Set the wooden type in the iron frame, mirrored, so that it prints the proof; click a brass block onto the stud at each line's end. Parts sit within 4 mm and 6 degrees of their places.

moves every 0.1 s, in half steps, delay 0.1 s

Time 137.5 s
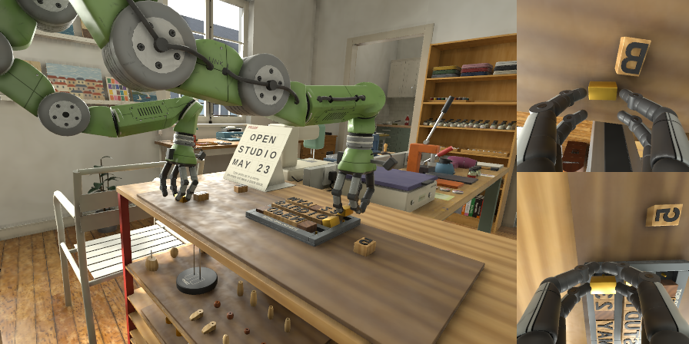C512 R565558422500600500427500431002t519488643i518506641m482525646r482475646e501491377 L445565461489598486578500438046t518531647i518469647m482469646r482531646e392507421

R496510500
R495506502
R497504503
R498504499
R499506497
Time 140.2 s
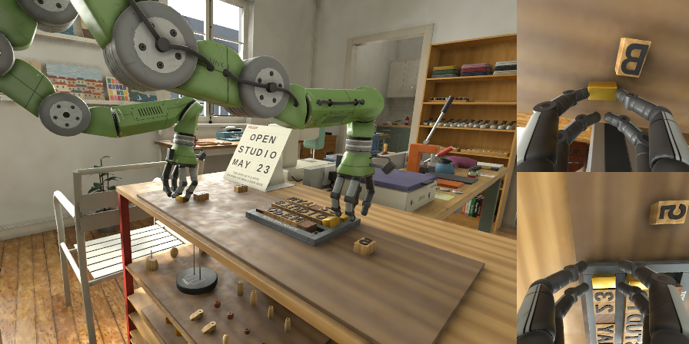C512 R565559422500600500427500431043t519471647i518530647m482530647r482470646e501492378 L445565461489598486578500438035t518524647i518474646m482491641r482509641e392507421

R495480467m500499500 L526450481500488500500
R497486450 L553448465500476500500
R496492437 L580464451500468500500
R495496434e485508465 L593486441500462500500
R496500432e485506465 L597498437501458498500e552516515
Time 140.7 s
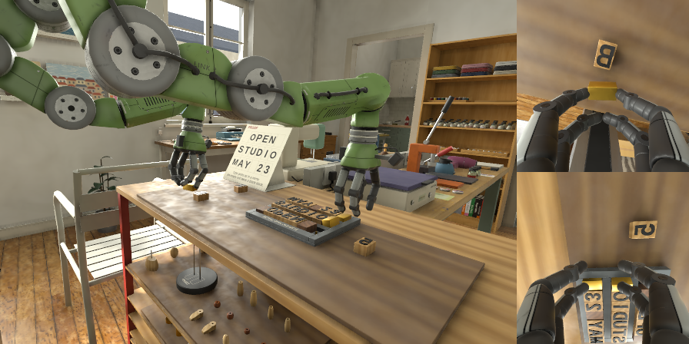C512 R564554412501600500427501431043t519471647i518530647m482529647r482470646e498494371 L456554454491598485587500451035t518524647i518474646m482492641r482508641e396504423

R496500432 L599498438499456497500e557514511
R494498431 L599498438499456497500
R493498433 L597498437499458497500
R495498434 L597496437499458497500
R495500434 L599498438499456497500
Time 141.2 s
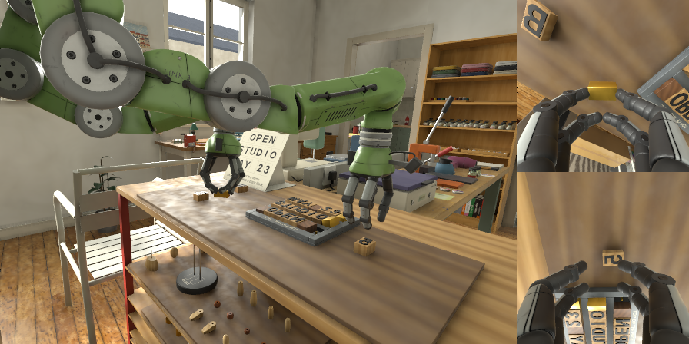C512 R563554394501600500427501431043t519471647i518530647m482529647r482470646e493497361 L483554438497599483599501488035t518524647i518474646m482492641r482508641e413508426

R495500434 L599498438501456498500
R495498434 L599498438501458498500
R493498433 L597498437500458496500
R493498433 L596498439500456496500
R495498434e491490476 L596498439499456497500
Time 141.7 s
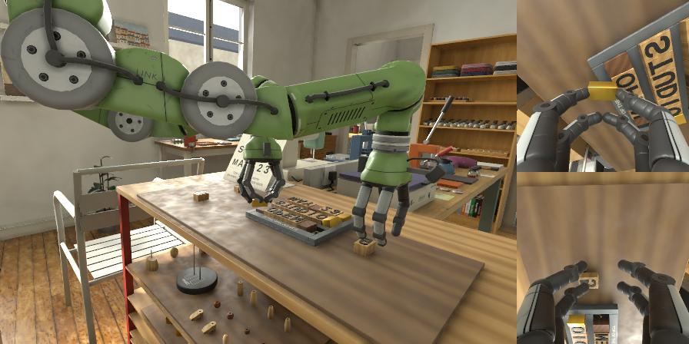C512 R563554376500600500427501431043t519471647i518530647m482529647r482470646e489499353 L511554421504599484596501528035t518524647i518474646m482492641r482508641e434509423

R494498436 L598496440499458497500
R493498438 L594500444500460496500
R494498442 L585504449500462496500
R494498455 L562508460500470496500
R495498472 L540510475499480497500
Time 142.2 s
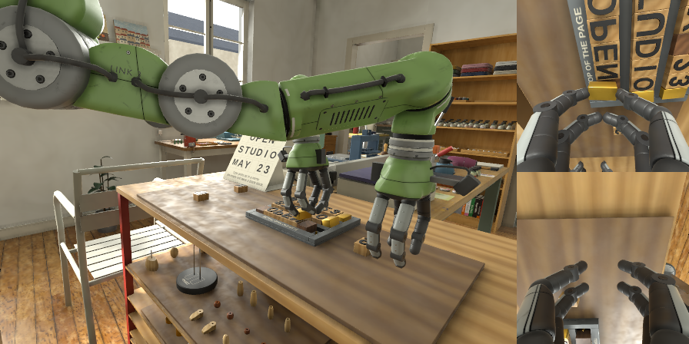C512 R562554358500600500427500431043t519471647i518530647m482529647r482470646e485498346 L537555405509599487579501561035t518524647i518474646m482492641r482508641e454499417

R495496487500500500500 L518508490
hold
hold
L497498501501500498500
hold
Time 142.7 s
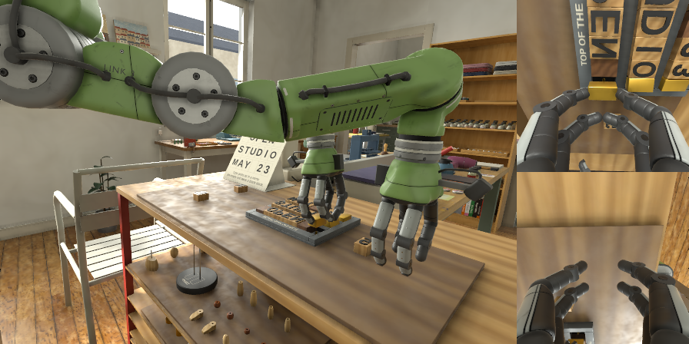C512 R562554354500600500427500431043t519471647i518530647m482529647r482470646e485498345 L543557401511599487573501568035t518524647i518474646m482492641r482508641e458495415

hold
hold
R497498503 L495498502
L494498504
R495498502
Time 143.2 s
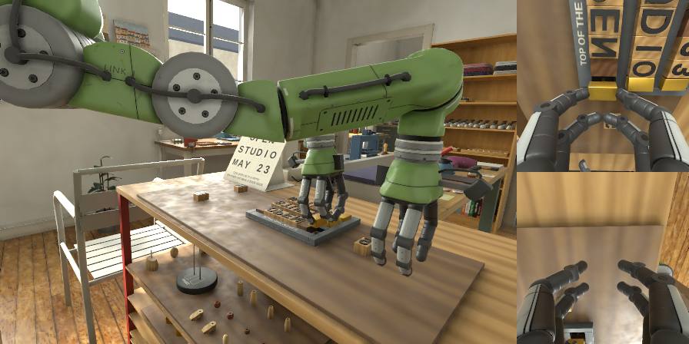C512 R562554354500600500427500431043t519471647i518530647m482529647r482470646e485498345 L543557401512599487573500568035t518524647i518474646m482492641r482508641e458495415

hold
hold
hold
L498498499
L500502500500498500500
L499508502
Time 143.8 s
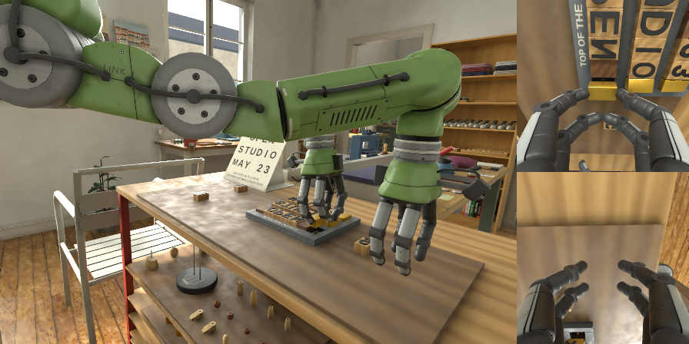C512 R562554354500600500427500431043t519471647i518530647m482529647r482470646e485498345 L543557402512599487573500568035t518524647i518474646m482492641r482508641e458495415

L497512503
L494510504
L494506504
L495506502
L496506500
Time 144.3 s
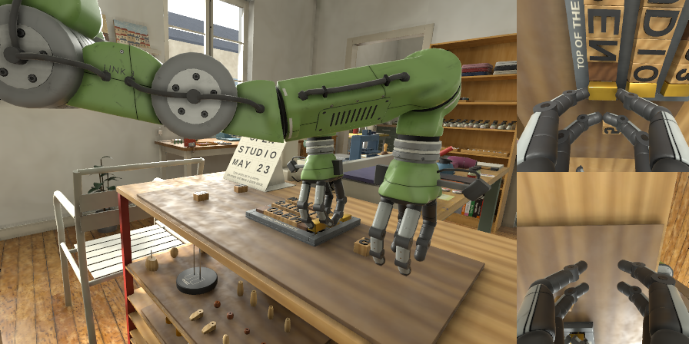C512 R562554354500600500427500431043t519471647i518530647m482529647r482470646e485498345 L543560402512599488573500569035t518524647i518474646m482492641r482508641e458495415

L496506500
L496506500
L497504501
hold
hold
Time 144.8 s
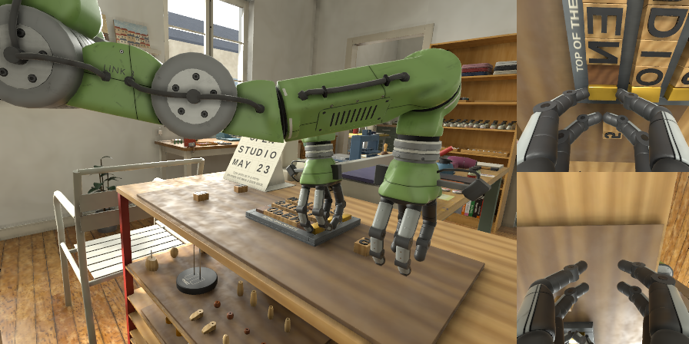C512 R562554354500600500427500431043t519471647i518530647m482529647r482470646e485498345 L543562402512599488573500569035t518524647i518474646m482492641r482508641e458496415

hold
Rt500506500i500494500m500494500r500505500 Lt500493498i500511497
Rt500511500i500489500m500488500r500511500 L496500500t500501500i500501500
Rt500512500i500488500m500487500r500511500 Li500499500m500499500r500501500
Rt500505500i500489500m500494500r500511500 Lt500501500i500498500m500498500r500502500
Rt500505500i500495500m500494500r500505500 L497498501t500501500i500498500m500497500r500503500
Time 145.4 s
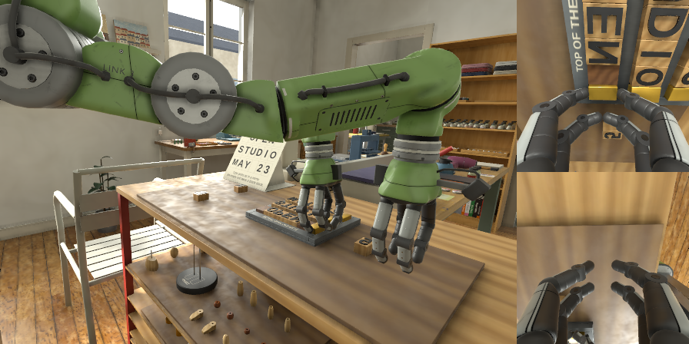C512 R562554354500600500427500431021t519482647i518519647m482518647r482480646e485498345 L543562402512599488573500569038t518526647i518473646m482492641r482508641e458496415

Ri500497500r500504500 L497492501t500503500i500497500m500496501r500504501
Rt500507497i500491496m500489496r500509497 L497476501t500505500i500495500m500487503r500513503
R497498503t500501500i500499500m500499499r500502500 L497460501t500506499i500496500m500485504r500515504
R492498512 L496454500t500502500i500499500m500486504r500514504
R487500523m500504502 L491450505t500499500i500502500m500491503r500509503
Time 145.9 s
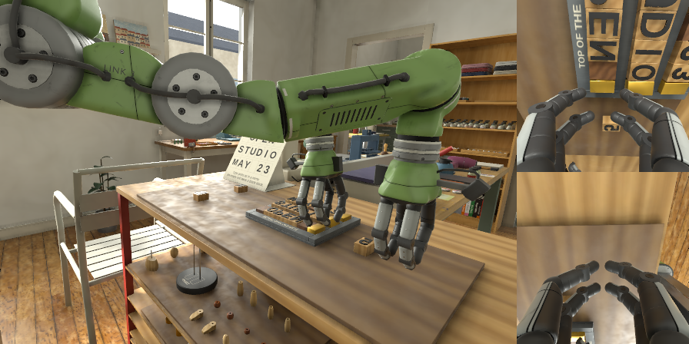C512 R562554355500600500427500432009t519487646i518512646m482511645r482488646e485498345 L543557402512599488573500569048t518532646i518468646m482478644r482522644e458495415

R482504538498500499500 L478440525502500501500
R478506554496500498500 L461436550t500498500i500502500m500497501
R473508563497500497500 L445456576503500503500r500502500
R470508565 L431482594504500506500r500501500
R471508568499500497500 L425496600504500506500
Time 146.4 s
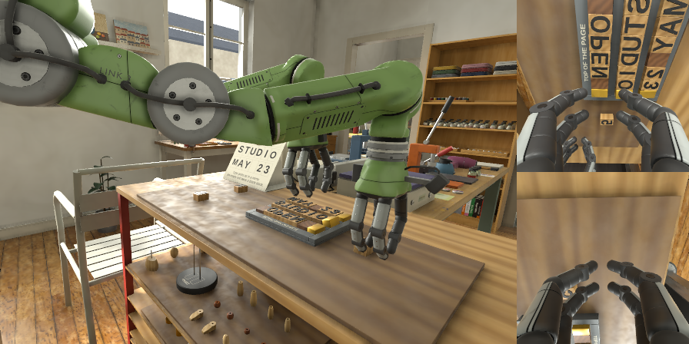C512 R556556368502600498427500432012t519486647i518514647m482514647r482486646e481500349 L534543415511599489573499569044t518530647i518470646m482471647r482529646e452498419

R472508566497500497500 L425500600504502506500
R472504566 L427502601506502507500
R472502566498500499500 L427502601506500505500
R474498567497500497500 L425502602506500505500
R472498566 L425502602506500507500
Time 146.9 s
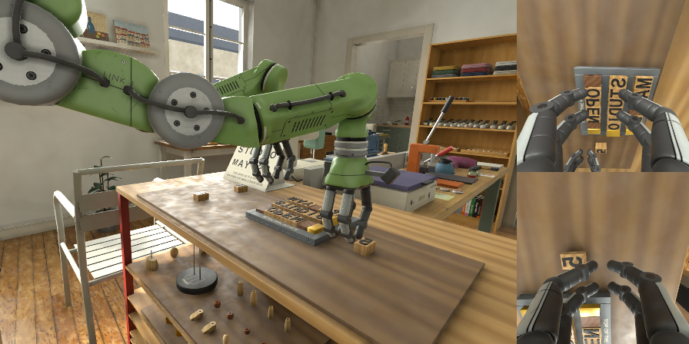C512 R549558386504600496427500432012t519486647i518514647m482514647r482486646e478502354 L514543441507599493573499569043t518529647i518470646m482471647r482529646e439504429

R473498564499500497500 L425502602504500506500
R475500559 L426502603505500504500
R480502544498500499500 L426502603506500505500
R487502529 L425500600506500507500
R491502514 L429500593506500507500
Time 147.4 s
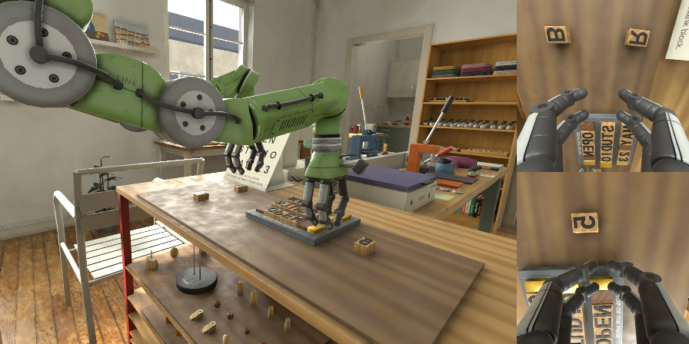C512 R543558401506600493427499432012t519486647i518514647m482514647r482486646e477503360 L494544469504600497573499569043t518529647i518470646m482471647r482529646e427504437

L437500585
L449502567505500504500
L467500544
L484500521
L493498506
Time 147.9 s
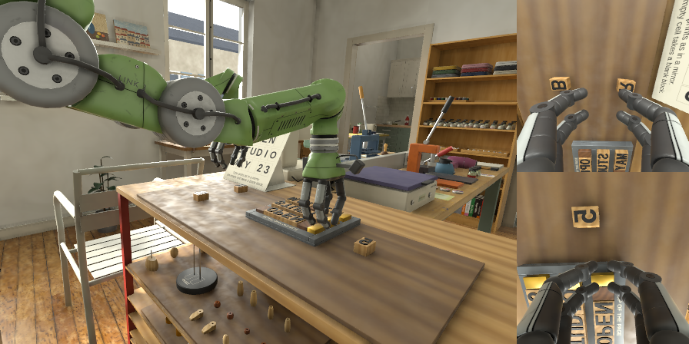C512 R542558402505600494427500432012t519486647i518514647m482514647r482486646e477503361 L481544487500600500573500569043t518529647i518470646m482471647r482529646e421503442

L498498499
hold
hold
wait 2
L499498497
hold
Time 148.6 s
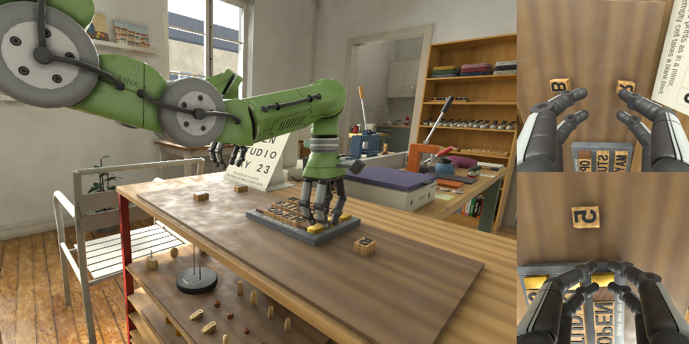C512 R543558402505600494427500432012t519486647i518514647m482514647r482486646e477503361 L481544487500600500573500569043t518529647i518470646m482471647r482529646e421503443

hold
hold
R501504498
R503510497
R503514497
R500518496
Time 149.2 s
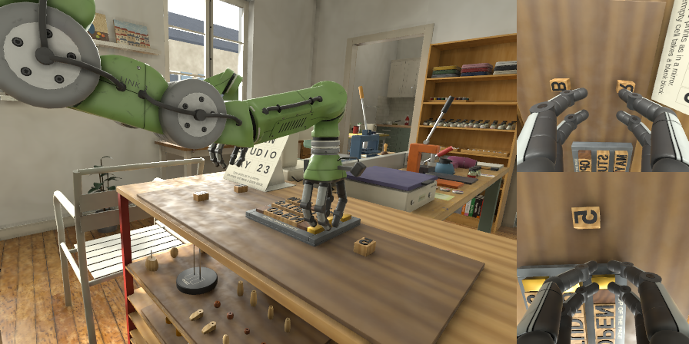C512 R543560402505600494427500432012t519486647i518514647m482514647r482486646e477503361 L481544487500600500573500569043t518529647i518470646m482471647r482529646e421503443

R497522497
R495530496m500499500
R495536496
R496540494m500499501 L503502499
Rm500498502r500499502
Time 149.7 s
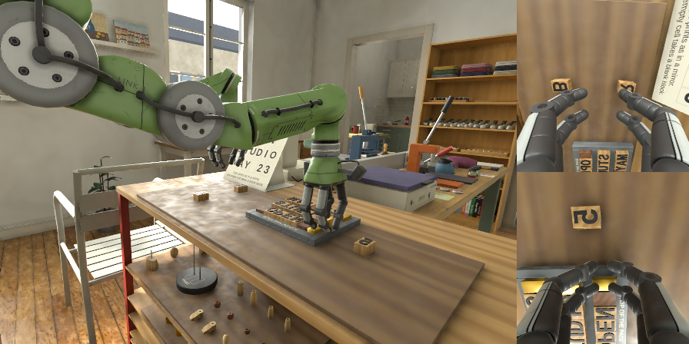C512 R544561402506600496427501432012t519486647i518514647m482515645r482487645e478504361 L480544487500600500573500569043t518529647i518470646m482471647r482529646e421503443

hold
R495524496m500497503r500499503
R497510497
R498498499m500498503r500499503
R500488500
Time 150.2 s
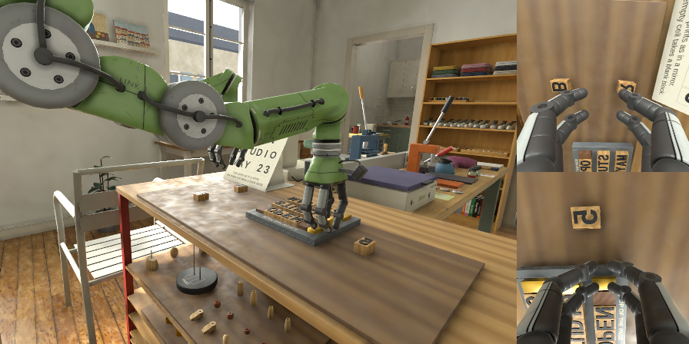C512 R543560402505600495427500432012t519486647i518514647m482514647r482487647e478504361 L480544487500600500573500569043t518529647i518470646m482471647r482529646e421503443

R511486509
R523486522m500499499r500500499
R537492535m500501498
R544496542
R537504535501500498500
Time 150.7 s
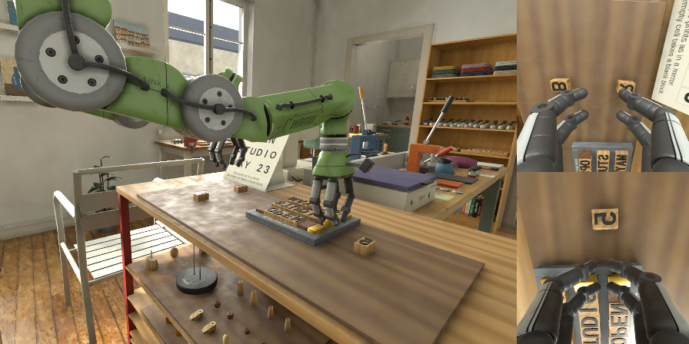C512 R550558408505600494427499432012t519486647i518514647m482513647r482489646e483501365 L480544487500600500573500569043t518529647i518470646m482471647r482529646e421503443

R519512520 L500500500
R506518505r500495501
R500526500m500494499r500493502
R499534497m500491499r500492503
R499542497m500490499r500492503
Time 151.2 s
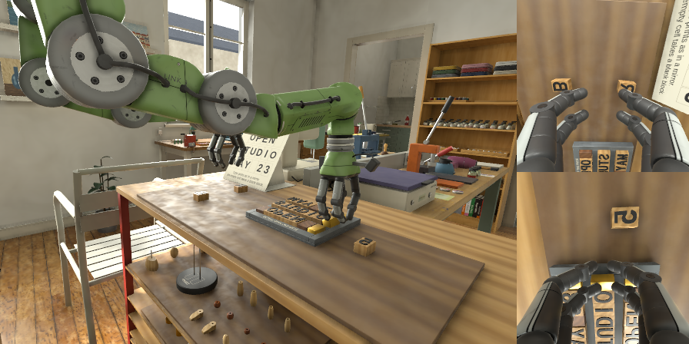C512 R554559412506600494427500431012t519486647i518514647m482520647r482490644e489499370 L480544486500600500573500569043t518529647i518470646m482471647r482529646e421503443

R497550497m500489499r500491504
R497554497m500487500r500490505
R497556497m500486500r500489505
R497552497m500485500r500488506
R499540497m500483500r500487506
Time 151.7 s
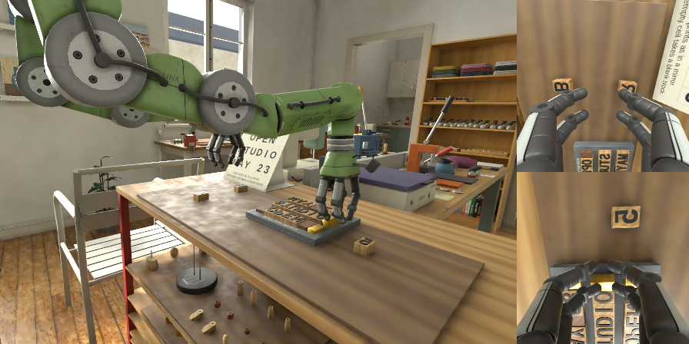C512 R554559412506600495427501431012t519486647i518514647m482521646r482490644e489499370 L479543486501600500573499569043t518529647i518470646m482471647r482529646e421503443

R501528498m500483499r500487506
R503514499m500482498r500486506
R505504503m500482497
R516500514m500482496r500486505
R529500524m500481494
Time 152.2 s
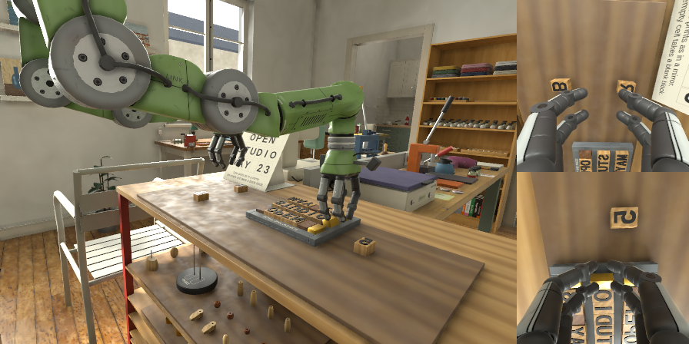C512 R554558412504600494427499431012t519486647i518514647m482520650r482485647e489499370 L480544487500600500573500569043t518529647i518470646m482471647r482529646e421503443

R542502537m500476492
R553506547m500467489r500506498
R547510541m500455486r500510496
R535514529m500440482
R522520519m500428478r500505498
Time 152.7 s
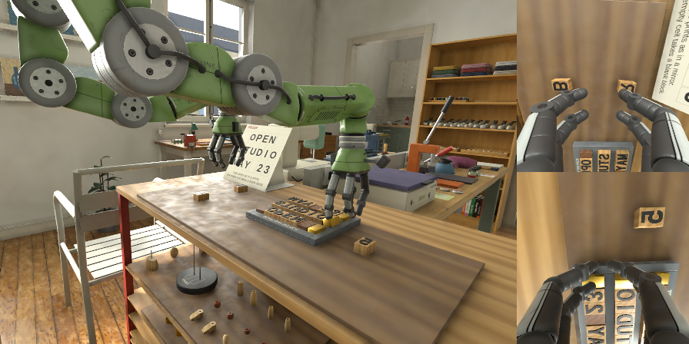C512 R562558420502600492428496431013t519486647i518514647m482558651r482483648e499492378 L480544486500600500573500569043t518529647i518470646m482471647r482529646e421503443

R516524512m500420475
R515530511m500419476
R516538509
R516544509
R514548509
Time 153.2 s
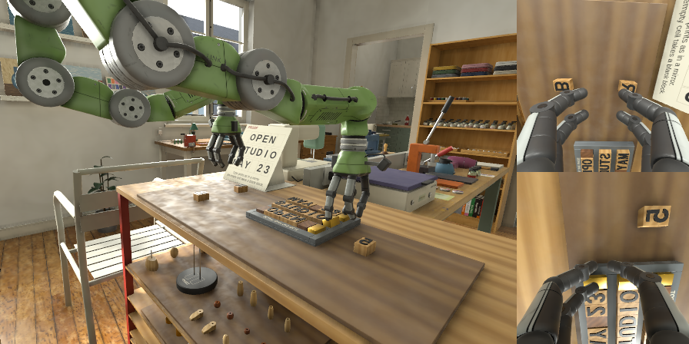C512 R562560420501600491428494431013t519486647i518514647m482561649r482486647e502490380 L479543486501600500573499569043t518529647i518470646m482471647r482529646e421503443

R514548509
R512544508
R512530508
R514516509
R516504509r500499501
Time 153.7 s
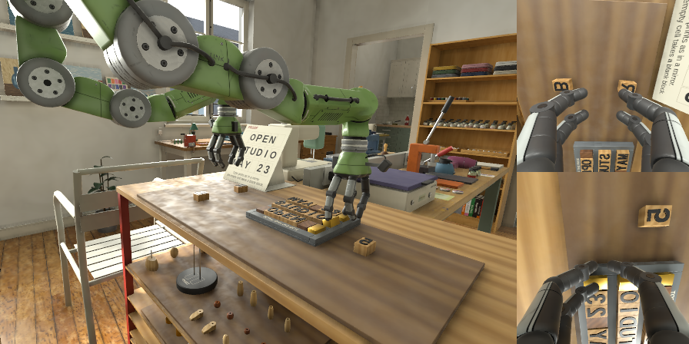C512 R563560420500600491428493431013t519486647i518514647m482561648r482486646e503489381 L480543486501600500573499569043t518529647i518470646m482471647r482529646e421503443

R516492512
R516492512
R516498512m500420477r500501500
hold
hold
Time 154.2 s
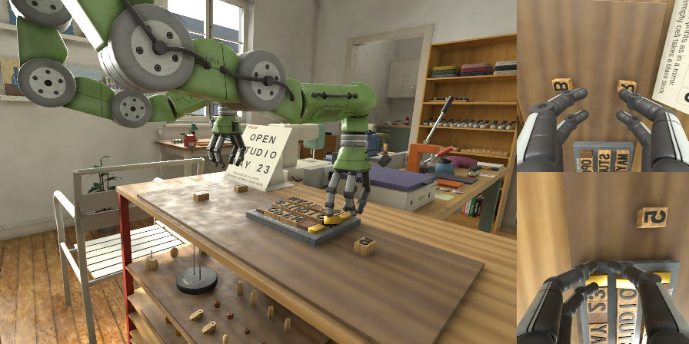C512 R563557420502600492428495431013t519486647i518514647m482558649r482486647e501490380 L480543486500600500573500569043t518529647i518470646m482471647r482529646e421503443

hold
hold
hold
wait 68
R512506508
R509498504
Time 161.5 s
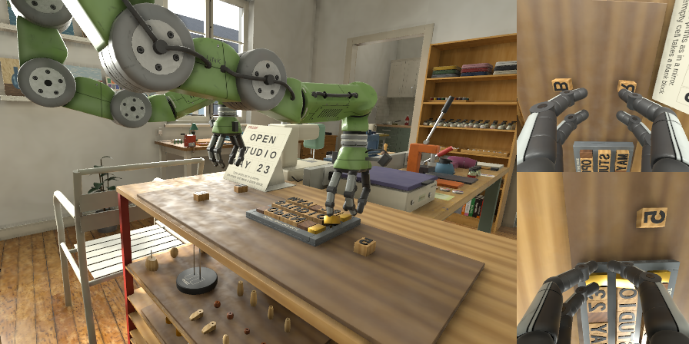C512 R563557420501600492428495431013t519486647i518514647m482557650r482486647e501490380 L480543486500600500573500569043t518529647i518470646m482471647r482529646e421503443

R507492503
R503496499
R493512490e471526478
R482506481m500503503e464524473 Le500498500
R467494467m500523514
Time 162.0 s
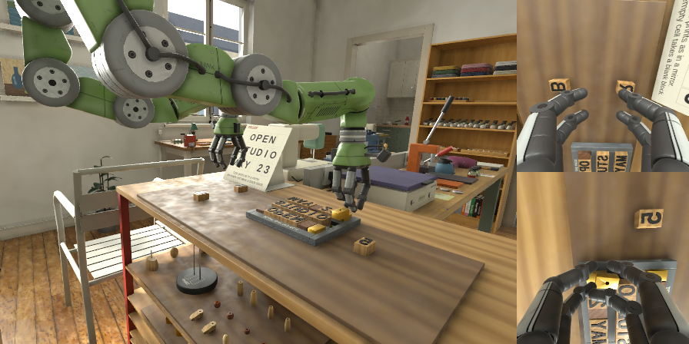C512 R562555420504600493427498431013t519486647i518514647m482486631r482482648e498491378 L481544488500600500573501569043t518529647i518470646m482471647r482529646e421503443

R455496459m500526514
R459500466m500517507r500506498
R467510476m500508503r500515496
R480516486r500524494
R485518493r500530493
